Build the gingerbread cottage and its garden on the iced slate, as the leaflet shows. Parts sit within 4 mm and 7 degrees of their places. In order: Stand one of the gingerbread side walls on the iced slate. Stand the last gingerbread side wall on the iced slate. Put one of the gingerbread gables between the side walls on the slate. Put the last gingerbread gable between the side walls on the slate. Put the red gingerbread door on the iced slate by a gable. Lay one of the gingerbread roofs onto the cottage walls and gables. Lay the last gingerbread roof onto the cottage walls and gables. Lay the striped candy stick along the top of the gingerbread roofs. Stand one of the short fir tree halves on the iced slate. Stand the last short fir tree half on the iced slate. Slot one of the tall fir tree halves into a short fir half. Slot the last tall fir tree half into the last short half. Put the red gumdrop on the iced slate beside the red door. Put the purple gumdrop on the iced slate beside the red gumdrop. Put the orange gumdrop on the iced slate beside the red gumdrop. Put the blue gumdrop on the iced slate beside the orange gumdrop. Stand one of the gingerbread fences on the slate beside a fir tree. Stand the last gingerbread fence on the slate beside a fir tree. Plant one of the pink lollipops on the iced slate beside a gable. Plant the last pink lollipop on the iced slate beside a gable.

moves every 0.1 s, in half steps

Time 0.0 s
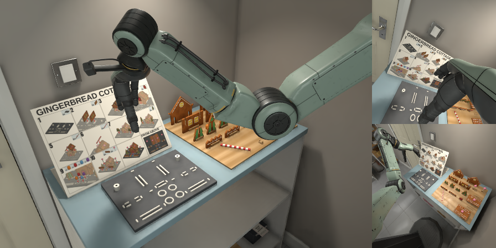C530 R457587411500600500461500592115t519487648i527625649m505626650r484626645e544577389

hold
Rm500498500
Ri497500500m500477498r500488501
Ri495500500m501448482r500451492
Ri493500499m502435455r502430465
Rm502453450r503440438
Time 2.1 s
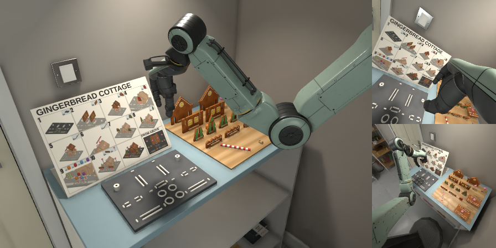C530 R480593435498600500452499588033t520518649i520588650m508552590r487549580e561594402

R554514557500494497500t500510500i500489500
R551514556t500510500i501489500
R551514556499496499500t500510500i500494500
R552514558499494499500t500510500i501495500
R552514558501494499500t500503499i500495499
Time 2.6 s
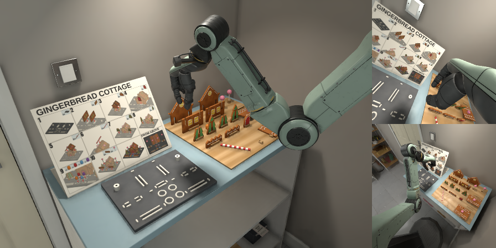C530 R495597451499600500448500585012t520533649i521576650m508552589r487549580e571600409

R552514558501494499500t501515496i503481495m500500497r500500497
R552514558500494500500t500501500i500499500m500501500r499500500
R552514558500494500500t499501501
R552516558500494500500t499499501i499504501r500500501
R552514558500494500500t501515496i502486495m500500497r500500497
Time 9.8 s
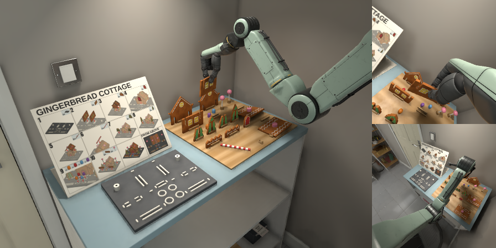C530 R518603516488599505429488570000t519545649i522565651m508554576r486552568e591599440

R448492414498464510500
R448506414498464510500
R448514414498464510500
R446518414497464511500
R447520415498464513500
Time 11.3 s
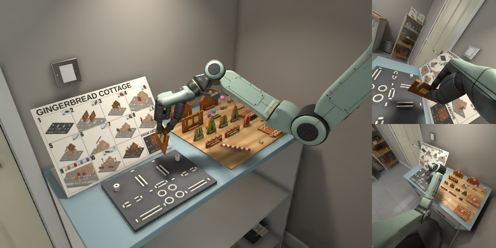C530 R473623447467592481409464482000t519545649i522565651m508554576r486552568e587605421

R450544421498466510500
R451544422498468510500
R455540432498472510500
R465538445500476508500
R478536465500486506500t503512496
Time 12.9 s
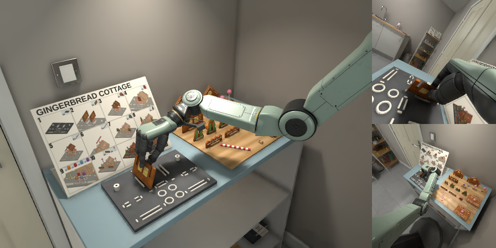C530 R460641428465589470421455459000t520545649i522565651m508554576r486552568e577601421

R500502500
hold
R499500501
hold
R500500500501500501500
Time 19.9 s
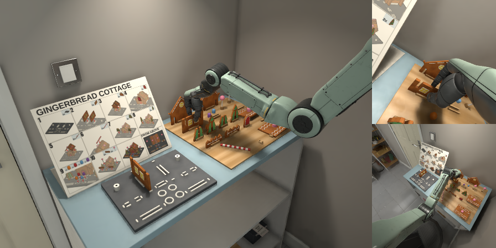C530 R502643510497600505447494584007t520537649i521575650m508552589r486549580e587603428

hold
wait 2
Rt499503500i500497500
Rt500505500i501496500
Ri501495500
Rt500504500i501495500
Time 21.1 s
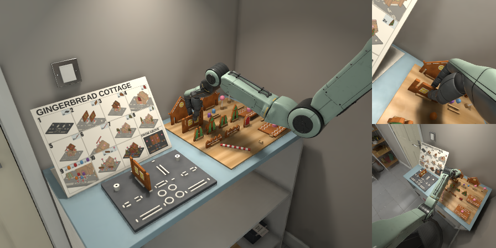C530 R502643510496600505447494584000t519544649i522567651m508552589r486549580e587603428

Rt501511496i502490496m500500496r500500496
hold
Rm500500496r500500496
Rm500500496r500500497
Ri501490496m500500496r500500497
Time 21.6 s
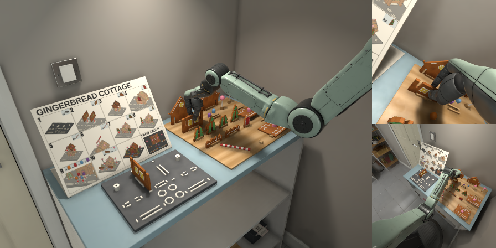C530 R502643510497600505447494584000t519545648i522566650m508553584r486549574e587603428

Rm500500496r500501497
R500488500
R500470500m500500496r500501497
R497454491499494501500
R493446479500486503500m500501497r500501497
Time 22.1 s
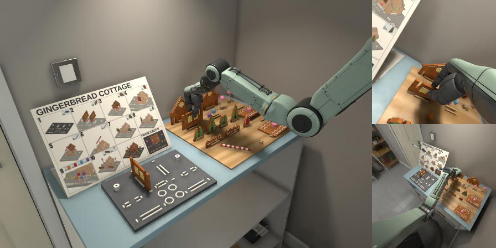C530 R501637509496600505445494583000t519545648i522566650m508553578r486550570e586603428

R490454466500480506500
R486476453500472508500
R486494447498466510500
R484502446498466510500
R483502447500466511500
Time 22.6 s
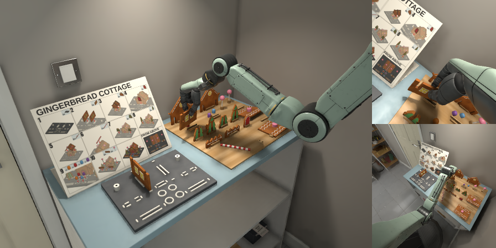C530 R497631497487599503426489566000t519545648i522566650m508554577r486551568e591606424

R483504447500466511500
R483504447498466510500
R484504446498466510500
R483504447498466513500
R483504447498466513500
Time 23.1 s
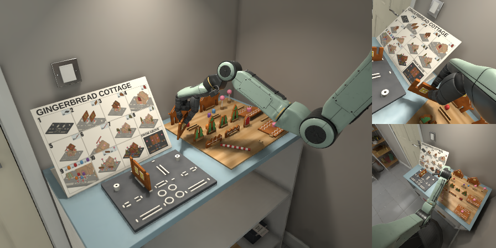C530 R492631482478597498410480539000t519545648i522566650m508554577r486551568e595608421

R484506449498466510500
R483506447498466510500
R483504447498466510500
R483504447498466510500
R483504447498464510500
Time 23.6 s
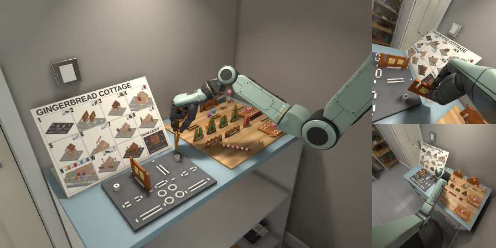C530 R487632467471595490405472509000t519545648i522566650m508554577r486551568e595609420

R481504449500464511500
R481504449497466511500
R483504447497466511500
R481502449498466510500
R481502449500466508500
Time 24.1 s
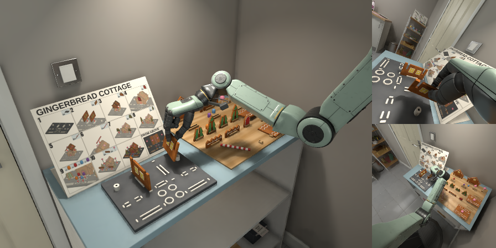C530 R481633452467592479410462478000t519545648i522566650m508554577r486551568e591607422

R483504453498470510500
R485508459498474510500
R489514469500478506500
R495526480500486503500
R497524491
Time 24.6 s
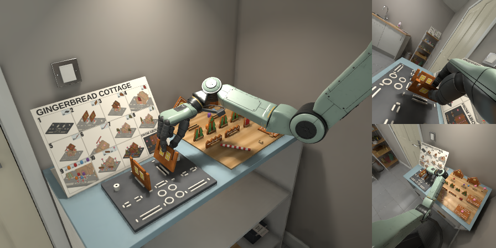C530 R477637441466590471420457458000t519545648i522566650m508554577r486551568e587605423

R499512499
hold
hold
hold
R500504500
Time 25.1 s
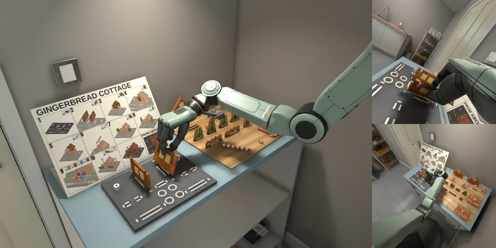C530 R477638441466590471420456458000t519545648i522566650m508554577r486551568e587605423

R499508499497500500500t502510497m500500499r500501499
R499510499
R500510500
hold
R500504500
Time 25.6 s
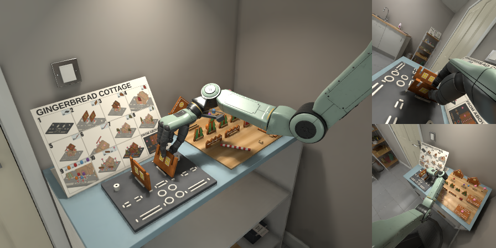C530 R477641441466589470420456459000t520545648i522566650m508554576r486552567e587605423

hold
R498500504
hold
R500500500
R503500497503502503500
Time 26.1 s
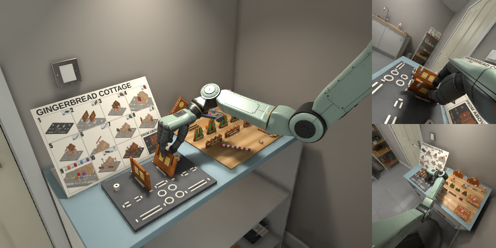C530 R477641441466589470420456459000t520545648i522566650m508554576r486552567e586604423

R503502497504500504500
R504502499504500502500
hold
R500500497504500496500
R494496494509500489500
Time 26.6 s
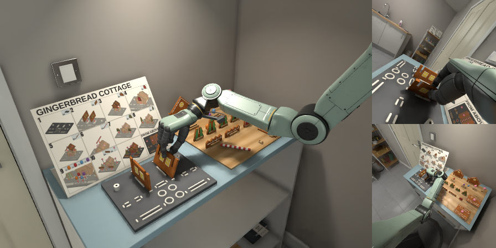C530 R477642441466590474420457458000t520545648i522566650m508554576r486552567e587605422

R490496490512500483500
R488496490513500482500
R489496491515500483500
R489498491513500485500
R489498491513500485500
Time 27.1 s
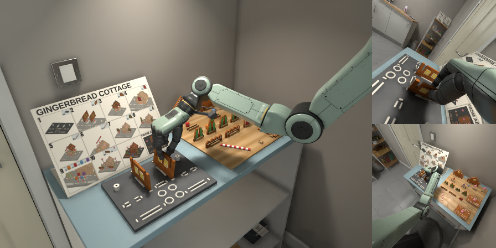C530 R475641439482597486414477454000t520545648i522566650m508554576r486552567e582603421

R489498491513500485500
R489500491513500485500
R489502491512500483500
R490502493509500489500
R496502496504500496500
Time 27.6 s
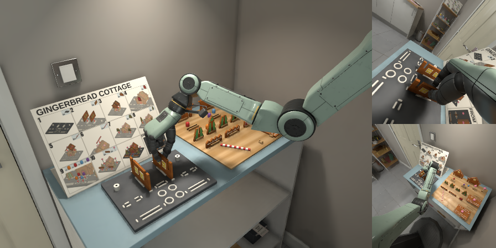C530 R472642437494600496413493452000t520545648i522566650m508554576r486552567e575600420

hold
hold
R501500501500500500500
hold
hold
Rt501505499i501495499
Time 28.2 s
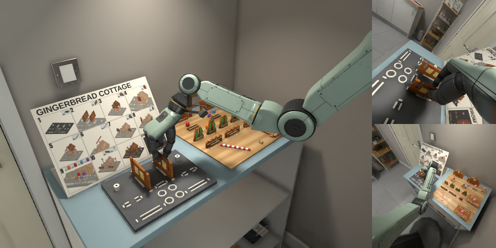C530 R473642437495600496413493452000t519545648i522567650m508554576r486552567e575600420

R500498500t499500500i500499500
Rt500499500i500501500
hold
R501500499t501499500i500501500
Ri500501500
Rt500495500i499505500
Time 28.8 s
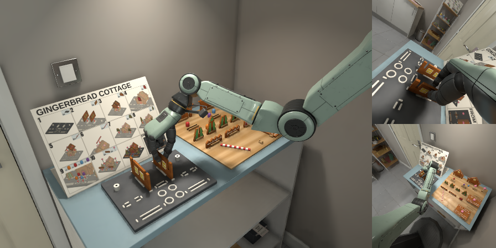C530 R473642437495600496413493452000t520543649i522568650m508554576r486552567e575600420

Rt500496500
Rm500500502r500499503
Ri500502500m500496505r500497507
Rt500499500m500499508r500497508
Ri500501500m500500505r500498508
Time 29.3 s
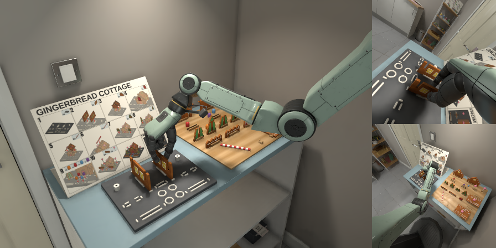C530 R473642437495600496413493452004t519539649i521573650m508551582r486549575e575600420

Rm500500504r500500505
Rm500500503r500500504
hold
Rm500500503
Rm500500503
hold
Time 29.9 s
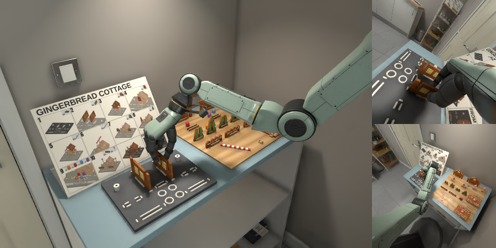C530 R473642437495600496413493452005t519538649i521574650m508551587r486548580e575600420

R500488500m499501502
R500472500m499501502
R500452503
R503436506500502500500
R509430521500508500500
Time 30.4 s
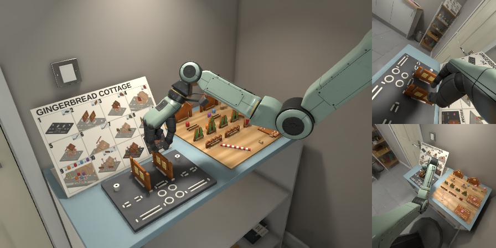C530 R473630438494600496412493453006t519538649i521574650m508552590r486548580e574599421

R519432543499514499500
R528446564499522499500
R535468580499528499500
R539486587499530499500
R540494589501530499500
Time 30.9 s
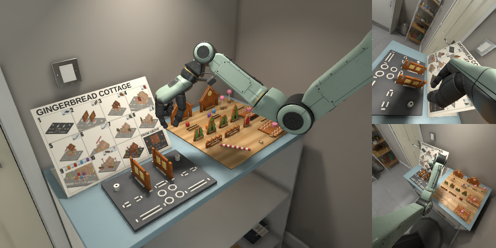C530 R482620458494600497403493475006t519538649i521574650m508552590r486548580e577599426

R540498589501530499500
R539498590501532499500
R539498590501532499500
R539496590501530499500
R539496590500530500500
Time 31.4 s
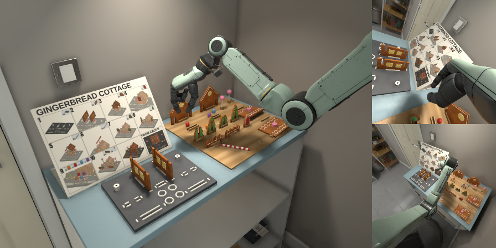C530 R493619483494600498400494505006t519538649i521574650m508552590r486548580e583599433

R540496589501532501500
R539498587503532500500
R539496587501532499500
R537496589501532499500
R539496590501530499500
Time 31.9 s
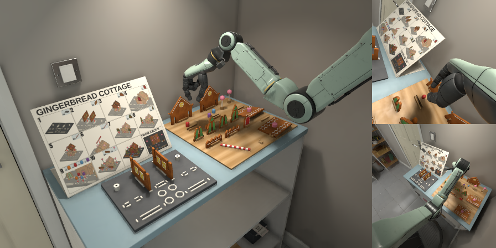C530 R504618507494600500406494534006t519538649i521574650m508552590r486548580e587598440

R539496590501530499500
R539496590503532500500
R539498587503532500500
R539496587501532499500
R537496589501532499500
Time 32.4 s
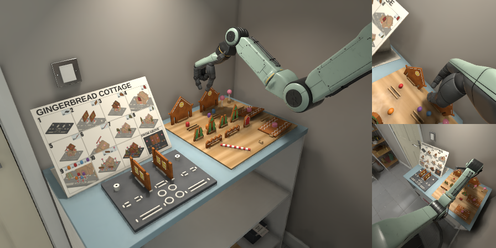C530 R516617532495600502421495561006t519538649i521574650m508552590r486548580e589593448

R536496590503532500500
R539496590503530500500
R539496587503530500500
R535498580503530500500
R527502569501526499500
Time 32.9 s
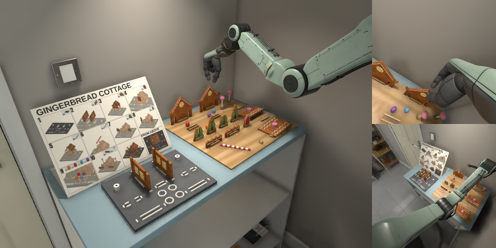C530 R526617556496600504441494581006t519538649i521574650m508552590r486548580e590586458

R517510550501518499500
R504524521503508500500
R497526503503504500500
hold
hold
